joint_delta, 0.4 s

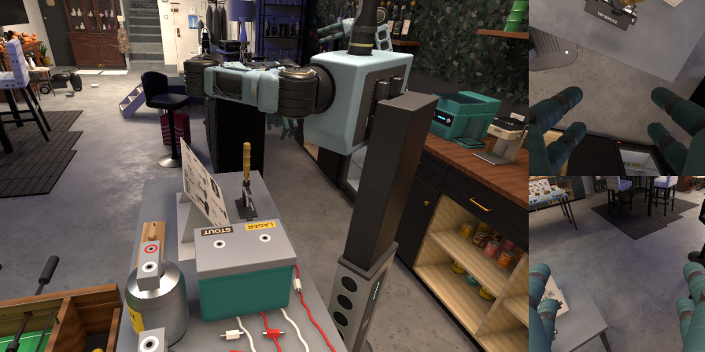R joints 12 58 49 118 96 -88 85, 433 -400 638, 83 44 -35, 45 -89 -7, 112, tips 19 -66 131, 19 66 131, -19 66 131, -19 -66 131. L joints 90 19 -92 125 77 -87 -82, 325 -27 339, 19 -10 -98, 97 -15 20, 59, tips 19 37 131, 19 -37 131, -19 -37 131, -19 38 131. Torso joints 926. Base. Camera -352 790 735, 59 -65 -49, -72 -69 4

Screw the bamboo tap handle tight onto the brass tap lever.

R500500499501500501501500 L493451497495469500587501t500500500i500499500m500499500r500501500 B500500500
